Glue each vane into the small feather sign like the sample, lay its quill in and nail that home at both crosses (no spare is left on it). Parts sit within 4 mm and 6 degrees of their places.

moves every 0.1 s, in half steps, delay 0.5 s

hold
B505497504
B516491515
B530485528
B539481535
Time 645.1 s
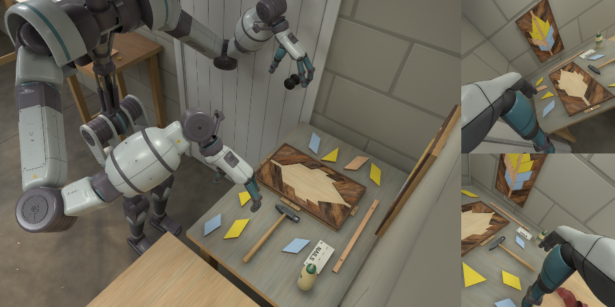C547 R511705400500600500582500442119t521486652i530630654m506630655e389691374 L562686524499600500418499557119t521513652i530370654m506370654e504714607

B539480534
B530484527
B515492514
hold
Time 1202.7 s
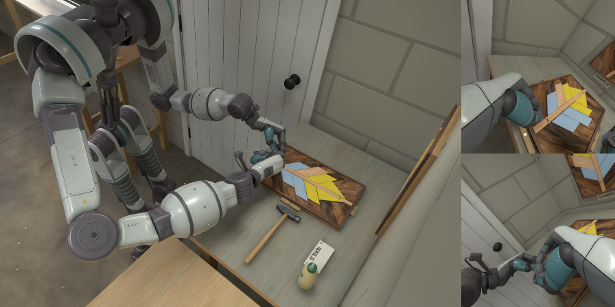C547 R541729463495546589599494509000t524548634i528565636m509554588e421689353 L558753484523559422414475456000t521450653i525433655m508446591e432752576

R490510459467488489500
R489516462467488489500
R490516465467488489500
R490522465467490489500
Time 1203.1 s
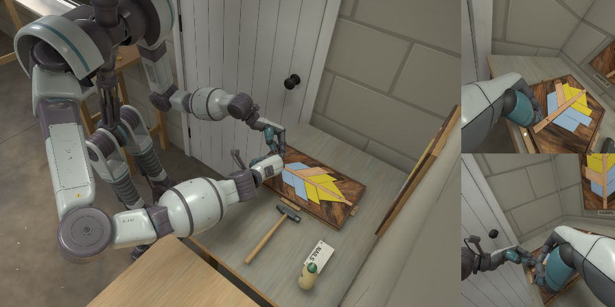C547 R538730454494565575598489518000t524548634i528565636m509554588e422676347 L557753484523559422414475456000t521450653i525433655m509446591e432752576

R490526467467490489500
R491528469467488489500e505474494
R491534476467488489500
R492538481467490487500
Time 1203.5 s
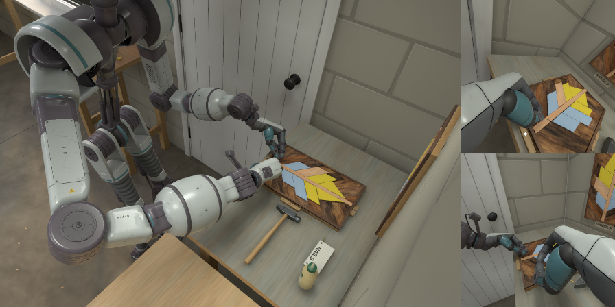C547 R536733445495582557594485530000t524548634i528565636m509554588e422668344 L557753484523559422414475456000t521450653i525433655m509446591e432752576

R492540488467490489500
R495540491467490489500
R496540493470490490500
R497534497479492492500
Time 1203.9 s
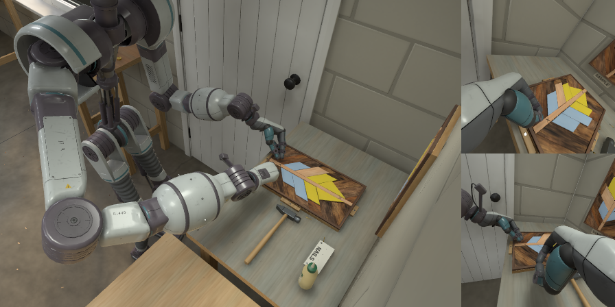C547 R535740437499593536590485541000t524548634i528565636m509554588e422663343 L557753484523559422414475456000t521450653i525433655m508446591e432752576

R499524498486496494500
R499520498
R499520498
R499520498
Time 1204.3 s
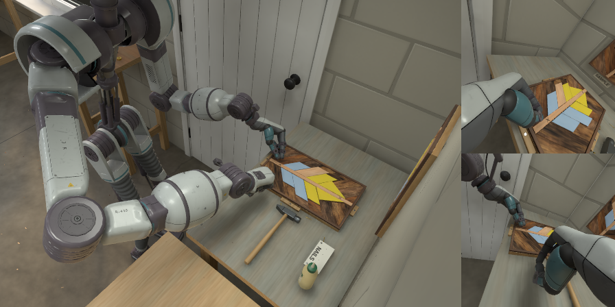C547 R534749433506599513585488551000t524548634i528565636m509554588e423665344 L557753484523559422414475456000t521450653i525433655m509446591e432752576

R499520498500498500500
R500520500e505502503
R500518500e505504503
R500520500e503508503
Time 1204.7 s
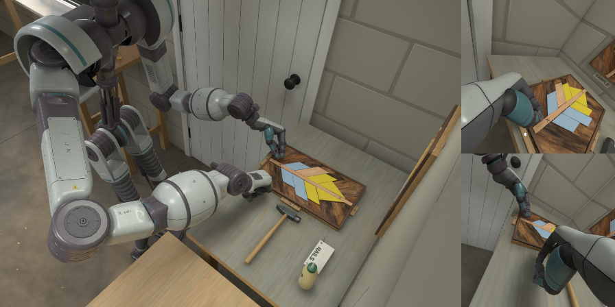C547 R533754432509599504584490554000t524548634i528565636m509554588e423668345 L558753484523559422414475456000t521450653i525433655m508446591e432752576

R498520499e501510504
R500510500t500501500i500499500e499506502
R500504500t500499500i500501500e501502502
Rt500498500i499504500m500500501
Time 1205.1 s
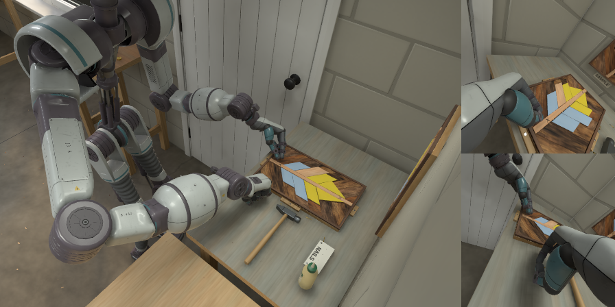C547 R534758432510599505583490555000t524548634i528565636m509554588e424670346 L558753484523559422414475456000t521450653i525433655m509446591e432752576

Rt500495500i499507500m500500503
Rt500492499i499509499
Rt500491499i499509499m500500503
Rt500495500
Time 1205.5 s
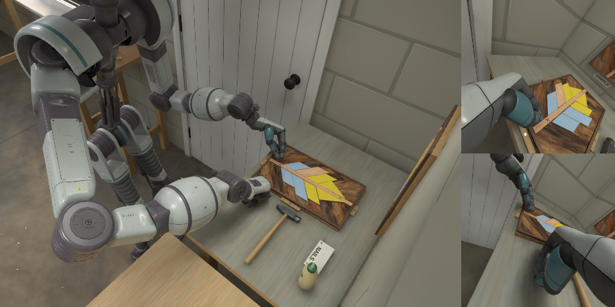C547 R533761432509599505583490555000t524548634i528565636m509554588e424671346 L558753484523559422414475456000t521450653i525433655m509446591e432752576

hold
hold
Rt501501500
hold
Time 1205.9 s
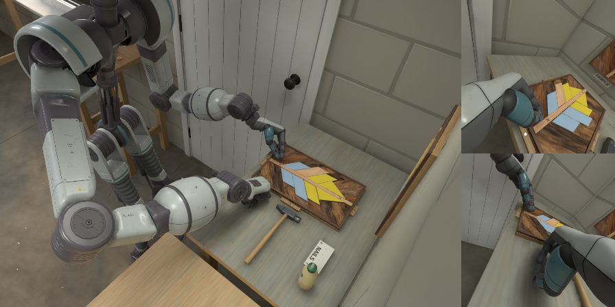C547 R533762432509599505583490555002t524541633i527574635m509554591e424671346 L558753484523559422414475456000t521450653i525433655m508446591e432752576

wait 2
R496500501491510497500
R497500503483522492500
R495500506480528489500
R497498503480526487500
R499498502485516492500
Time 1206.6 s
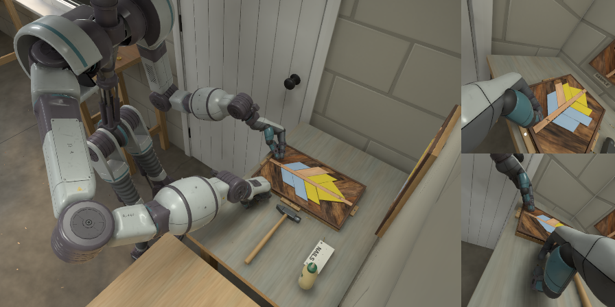C547 R533762432509599505583490555007t524539633i526578635m509554592e424671346 L558753484523559422414475456000t521450653i525433655m508446591e432752576

hold
hold
hold
R498504501
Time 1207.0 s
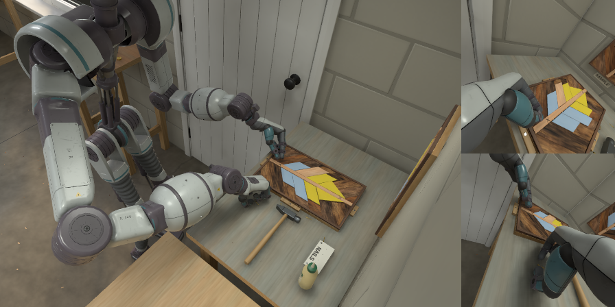C547 R533761432514599492590490543007t524539633i526578635m509554592e420682349 L557753484523559422414475456000t521450653i525433655m508446591e432752576

R499506502
R499506502
Rt500499500
hold
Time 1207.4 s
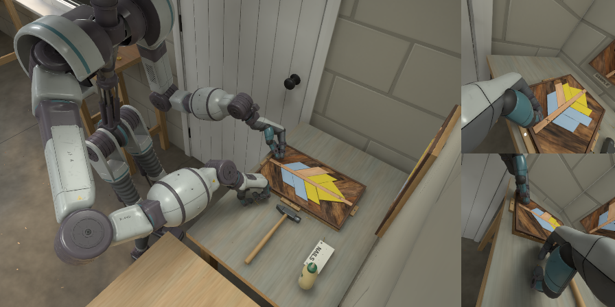C547 R533761432516598487592490539007t525539633i526578635m509554592e420684350 L558753484523559422414475456000t521450653i525433655m509446591e432752576

hold
Rt501502501i501497500
Rt501504501i501495500
hold
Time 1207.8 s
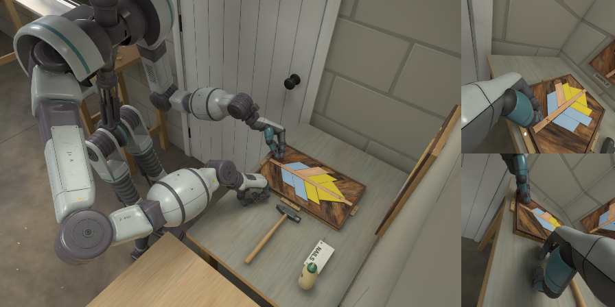C547 R533762432516598487592490539007t524539632i526578635m509554592e420684350 L557753484523559422414475456000t521450653i525433655m508446591e432752576

Ri500495500
Rt500502500i500495500
Rt500503500i500495500
Ri500496500
Rt500504501i500496501
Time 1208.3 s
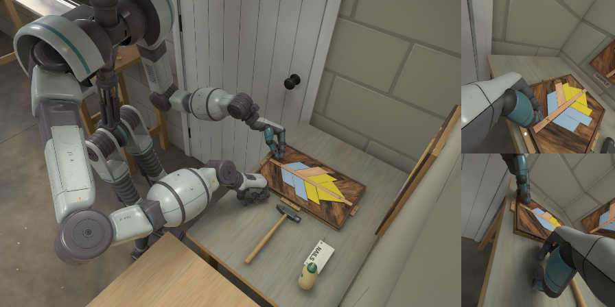C547 R533762432516598487592490539002t524542633i527574635m509554592e420684350 L557753484523559422414475456000t521450653i525433655m508446591e432752576

hold
Rt500504500
Rt500505500
Rt500501499i500498499
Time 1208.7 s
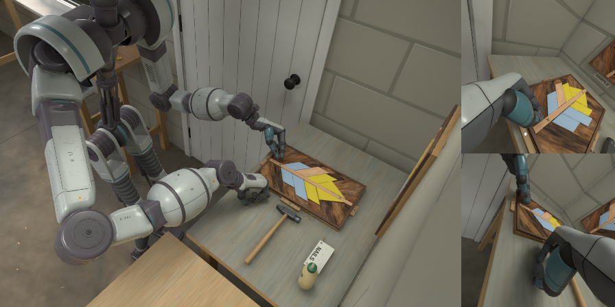C547 R533762432516598487592490539000t524545633i527568635m509554592e420684350 L558753484523559422414475456000t521450653i525433655m508446591e432752576

Rt501503498i501496498m500500497
Rm500499496 Lt501497500i500503500
Rm500500496
Rm500500496
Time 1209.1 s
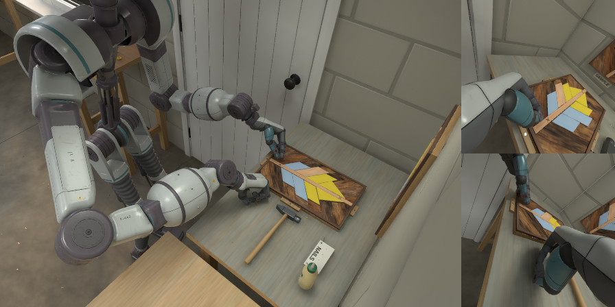C547 R533761432517598487592490539000t524548634i528566636m509554592e420684350 L557753484523559422414475456000t521450653i525433655m508446591e432752576

Lt501498499
Rm500500496
hold
R499504498i500497499m500500496
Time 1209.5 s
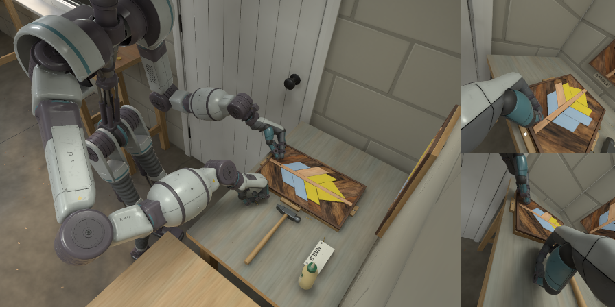C547 R533762432517598487592490539000t524548634i528566635m509554589e420684350 L557753484523559422414475456000t521450654i525433656m508446591e432752576

R499500498t500502498m500501498
R500496500t500502499
R500492500i500498500m500500502
R500490500
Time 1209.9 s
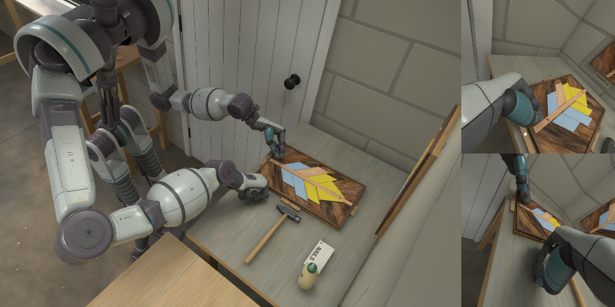C547 R533762432517598487592490539000t524548634i528566635m509554584e420684350 L557753484523559422414475456000t520450653i525434656m508446591e432752576

R500488500m500499503
R500486500
R500480500m500500502
R500482500
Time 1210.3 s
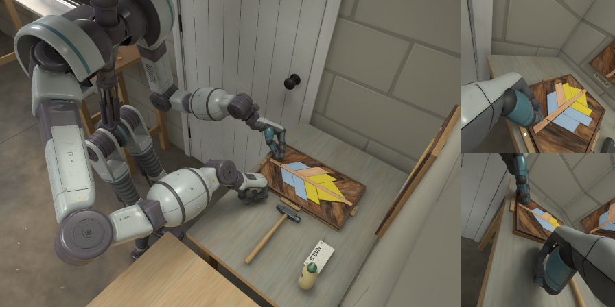C547 R533761432516598487592490539000t524548633i528565635m509555583e420684350 L558753484523559422414475456000t520450653i525434655m508446591e432752576

R500490500m500500502
hold
hold
R500500500502510499500e499506502
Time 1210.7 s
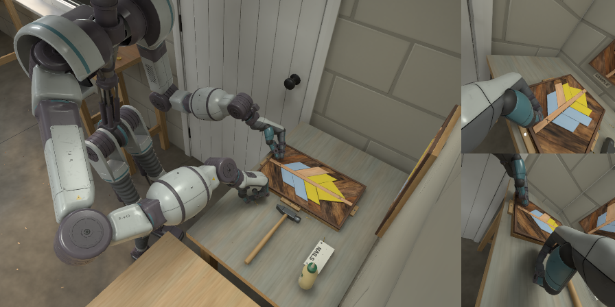C547 R533757432516598487592490539000t524548633i528565636m509554586e420682349 L558753484523559422414475456000t520450653i525434655m508446591e432752576

R500502500504520499500t500499500i500502500m500500501
R500502500504528499500t500493501i499509500m499500503
R501502498504532499500t500488500i498514500
R501500498504534499500t500489501i498513500m500500503
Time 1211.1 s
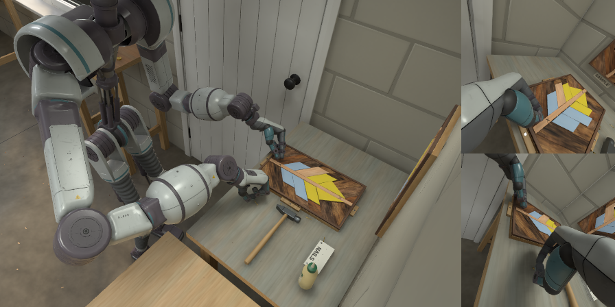C547 R533756432516598487592490539000t524548633i528565636m509554587e420681349 L558753484523559422414475456000t520450653i525434655m508446591e432752576

R499502498504534499500t500493500m500500503e507528517
R500502500502534499500
R500502500502534499500t500499499
R501502498504534499500
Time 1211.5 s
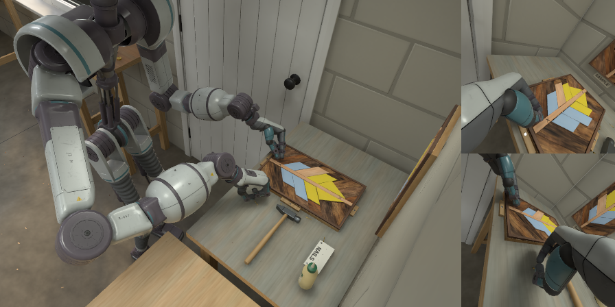C547 R533756432514598487597488520001t524542634i527574636m508554590e419687351 L557753484523559422414475456000t520450653i525434655m508446591e432752576

R501502498504534499500
R499502498504536501500
R501502498504536501500e520524525
R502502499502534499500 Li501502499
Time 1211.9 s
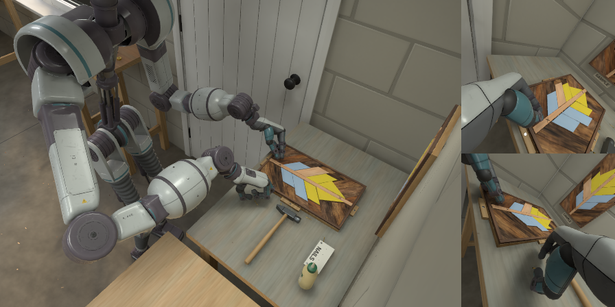C547 R533756431512598487599488495012t524535633i526581636m508554593e421693355 L558753484523559422414475456000t520450653i525434655m508446591e432752576

R502502499502534499500
R500504500502534501500
R499502498502534501500 Li500502500
R501500498504534499500e521522527
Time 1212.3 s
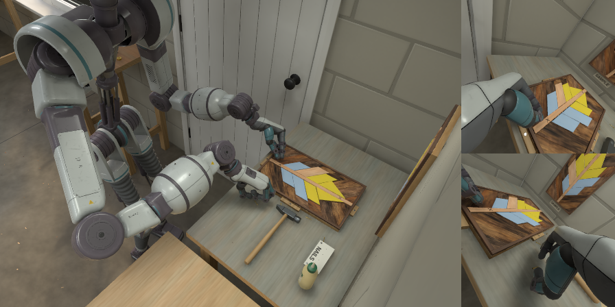C547 R533757431508599489594488469012t524535633i526581636m508554593e423699360 L557753484523559422414475456000t520450653i525434655m509446591e432752576

R499504498504534499500
R502502499504534501500
R502502499502534501500
R502502499502534501500
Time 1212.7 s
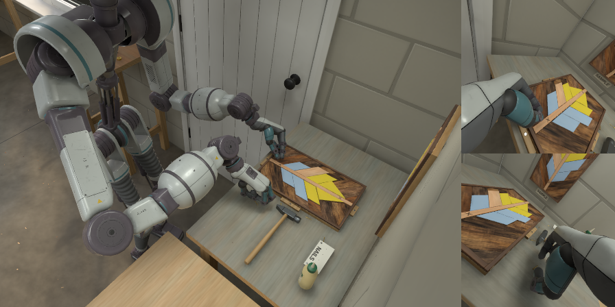C547 R533757430506599490583490446012t524535633i526581636m508554593e427705366 L558753484523559422414475456000t521450653i525433656m508446591e432752576

R500502500502534501500e519520530
R499502498502530499500
R500502500502522499500
R499510498502514499500
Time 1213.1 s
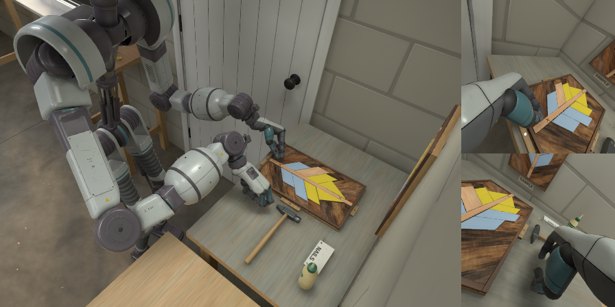C547 R533757430504600493566492426012t524535633i526581636m508554593e430711372 L558753484523559422414475456000t521450653i525433656m509446591e432752576

R501512496500506500500
hold
R500502500
hold
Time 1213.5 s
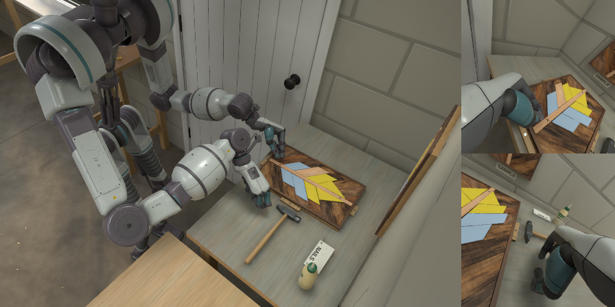C547 R533758430503600494549494413012t524535633i526581636m508554593e433715378 L558753484523559422414475456000t521450653i525434656m508446591e432752576

hold
hold
hold
hold
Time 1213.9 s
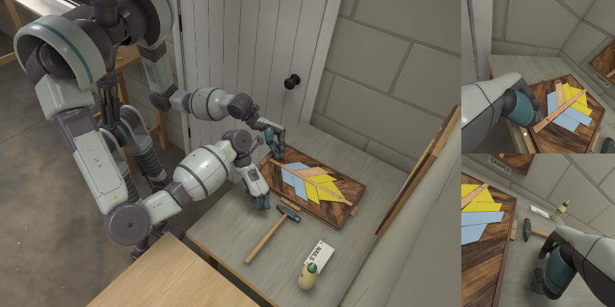C547 R533760429502600494547494412012t524535633i526581636m508554593e433716379 L558753484523559422414475456000t521450653i525434656m508446591e432752576

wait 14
R501504502
R499508504
R498512507
R497510505
R499506502
hold
hold
hold
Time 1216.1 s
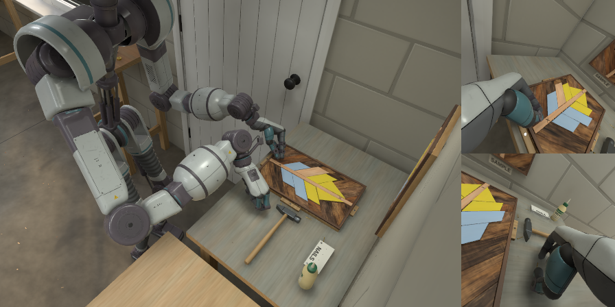C547 R533761430502600494547494412012t524535633i526581636m508554593e433716380 L558753484523559422414475456000t521450653i525434656m508446591e432752576

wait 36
R500502500
R498504499
hold
Lt500498499
R500504500t500500501
hold
Rt500501501i500498500 Lt501498500
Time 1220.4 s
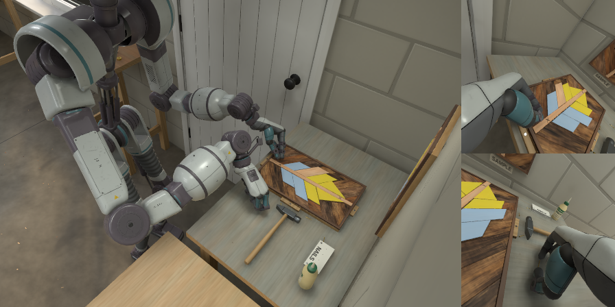C547 R532762430503600494547494412012t524535633i526581636m508554593e433717380 L558753484523559422414475456000t521450653i525434656m508446591e432752576

Rt500504501i501495500
hold
Rt500503500i501495500
Rt500502500i500495500
Rt500498500i500498500 Lm500500501
Rt500499500i500499499m500500499
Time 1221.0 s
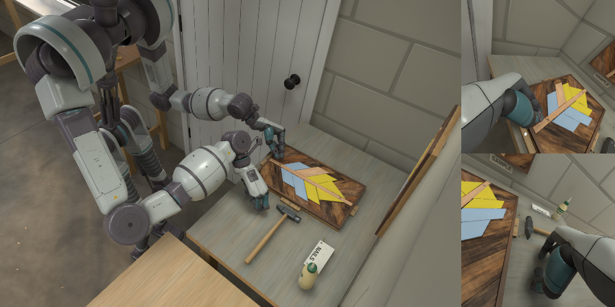C547 R532762430503600495547494412009t524537633i526579635m508554593e432717380 L557753484523559422414475456000t520451653i525434656m508446591e432752576

Rm500500497
Rt500502500i500498499m500500496
Rm500500496
Rm500500497
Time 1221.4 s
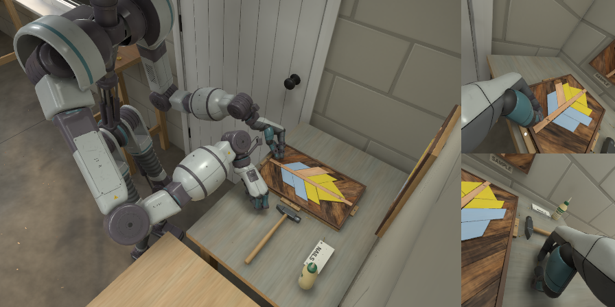C547 R532762430503600495547494412005t524538633i527575636m508554593e432717380 L557753484523559422414475456000t521451653i525434656m509446591e432752576

hold
Rm500500498
hold
hold
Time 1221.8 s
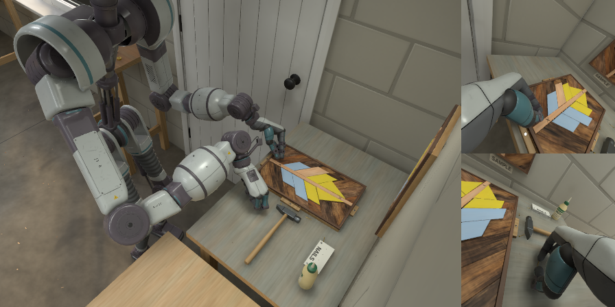C547 R532762430503600495547494412006t524538633i527575635m508554589e432717380 L557753484523559422414475456000t521451653i525434656m508446592e432752576

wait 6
Lt501497499i500502499
hold
Li500503499
R500502500 Li501503500m500500499
R500498500
R500494500
R500490500i500497500e505492494 Li500501500
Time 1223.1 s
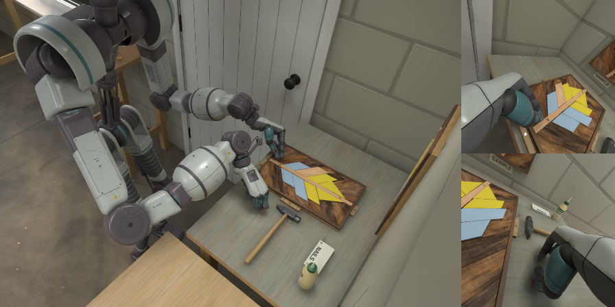C547 R532762430503600495547494412006t524538633i527575635m509554586e432717380 L557753484523559422414475456000t521450653i525434655m508446592e432752576

R500486500i500498500
R500482500t500502501i500500501m500500507 Lm500500501
R500478500t500505501i500497501 Li500502499
R500474500t500505500i500496500 Lm500500499
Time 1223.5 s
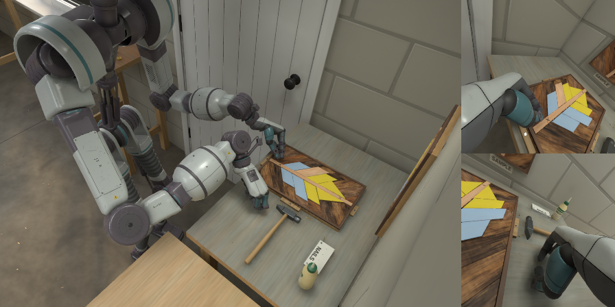C547 R532762430502600494547494412004t524539633i527573635m509554586e433717380 L558753484523559422414475456000t521451653i526435655m508446591e432752576

R500476500t500505500i501495500 Lm500500499
R500488500t500504500i500495500
Rt500504500i500497500
Rt500504500
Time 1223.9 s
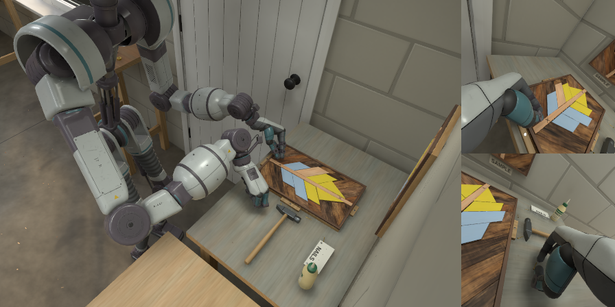C547 R532758430503600494547494412001t524541633i527572635m509554590e434715379 L558753484523559422414475456000t521450653i525433656m508446591e432752576

R500500500500494500500t500497500i499506500
R501500502498486501500t500493500i499510500
R501502502496476501500t500491500i499511500
R501504504496470501500
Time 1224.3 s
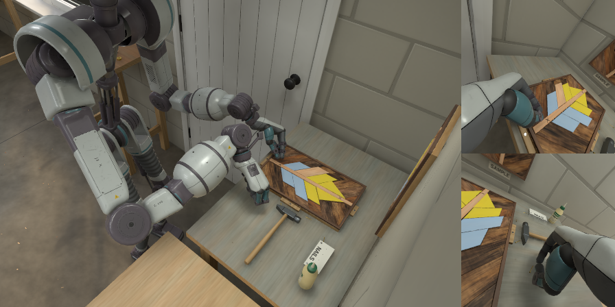C547 R532754430503600494547494412000t524547634i528566636m509554592e434714379 L558753484523559422414475456000t521450653i525433655m509446590e432752576

R501504502496466499500 L500500500
R499504504496464499500e483474465
R501502502496464499500
R501502502496464501500
